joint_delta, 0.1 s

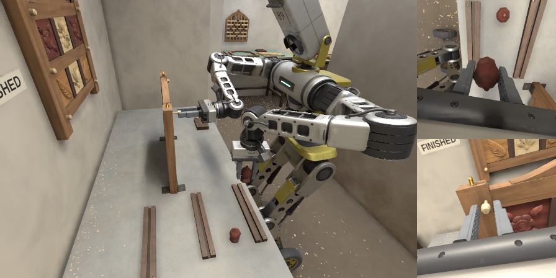R joints 97 3 -111 102 6 -95 -68, 544 49 360, 100 1 -1, 1 -100 0, 24. L joints 115 67 -121 124 94 -78 -45, 356 270 222, 0 0 -100, 99 -17 0, 37. Torso joints 385. Base. Camera 601 776 695, -19 -83 -53, -98 20 3

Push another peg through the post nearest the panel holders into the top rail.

R500499502529501470501500 L500500500500500500500490 B500500500
